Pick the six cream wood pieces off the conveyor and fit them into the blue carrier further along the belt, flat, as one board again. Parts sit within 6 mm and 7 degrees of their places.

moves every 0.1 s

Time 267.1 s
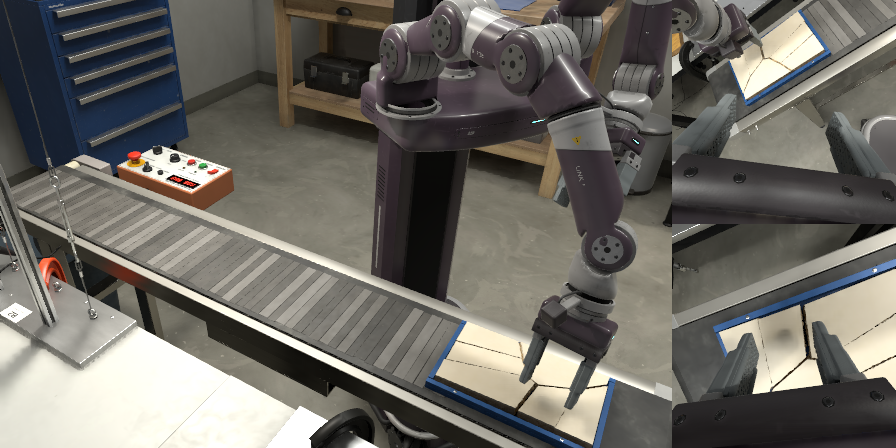C534 R575663384477593472425501566057e567562443 L600625447458572445464542583094e623517500

R492464522
R489465531
R487470536
R487477535
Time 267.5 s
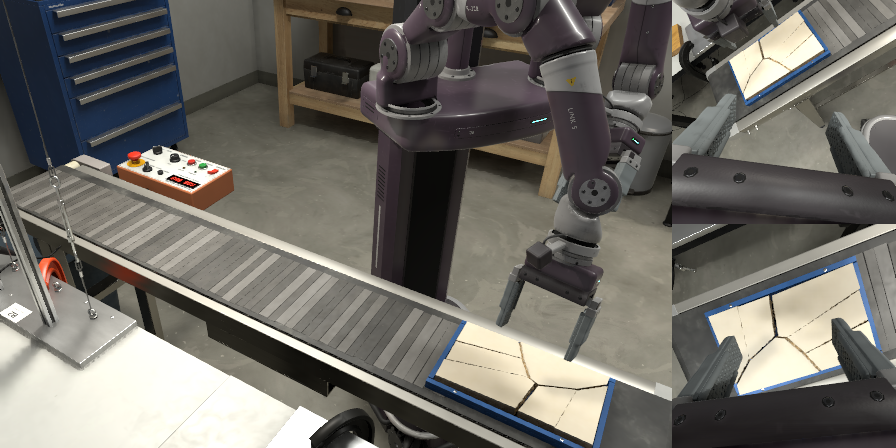C534 R570650397477593472425501566094e564544451 L600625447458572445464542583094e623517500

R490484528
R493489519
R496494509
hold
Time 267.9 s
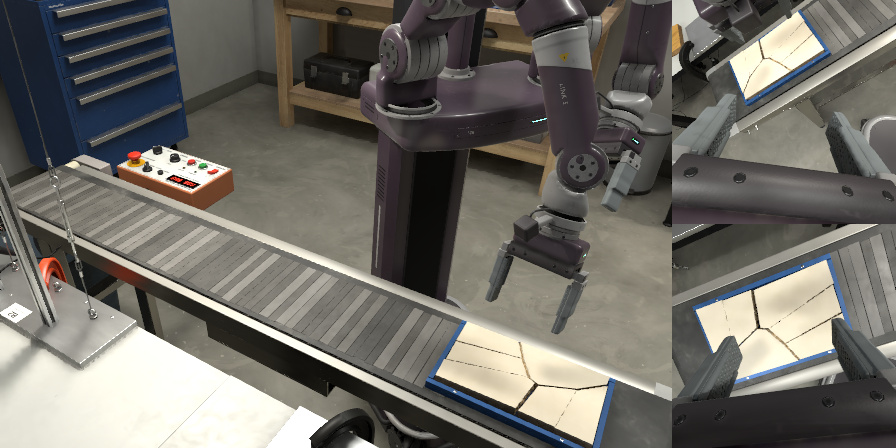C534 R568646403477593472425501566094e562537456 L600625447458572445464543583094e623517500

R500500502
hold
hold
R499499501
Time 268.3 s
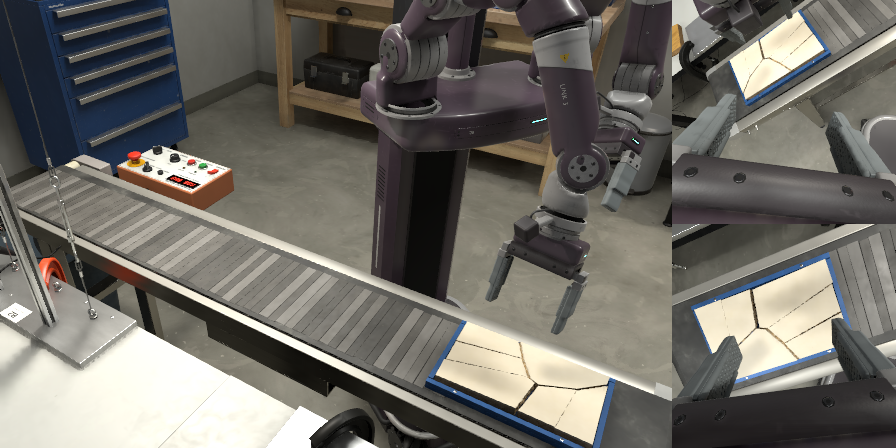C534 R568646404477593473425500566094e562537456 L600625447458572445464543583094e623517500

hold
hold
hold
hold
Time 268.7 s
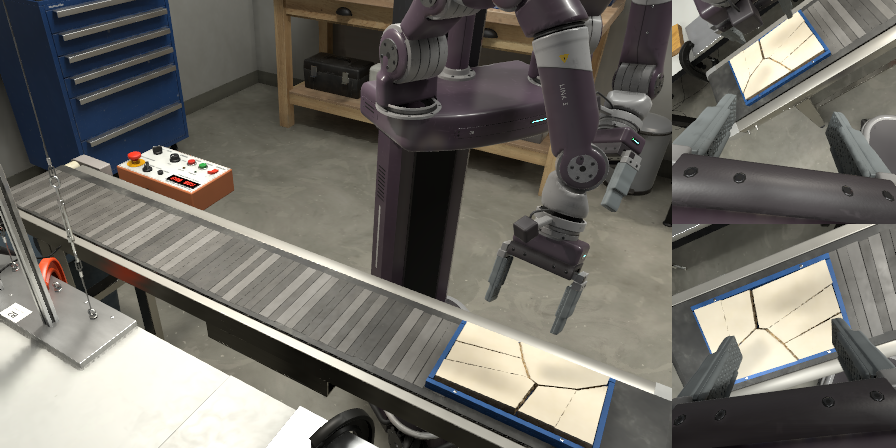C534 R568646403477593473425500566094e562537456 L600625447458572445464543583094e623517500

hold
hold
hold
hold
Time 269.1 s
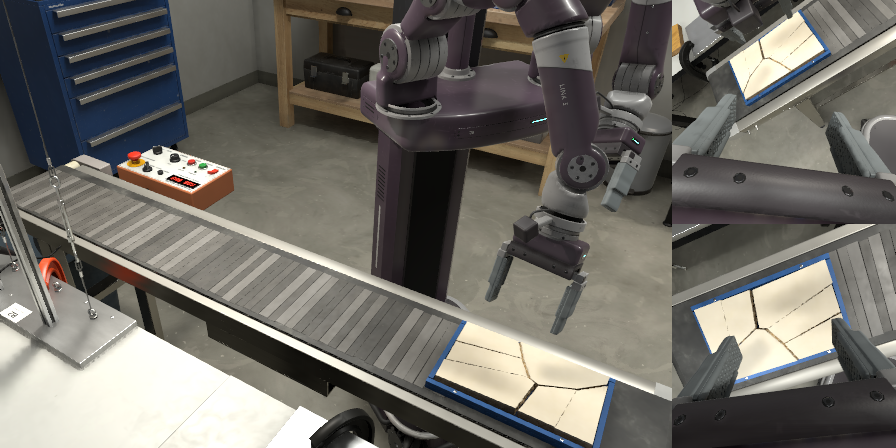C534 R568646403477593473425500566094e562537456 L600625447458572445464543583094e623517500

done
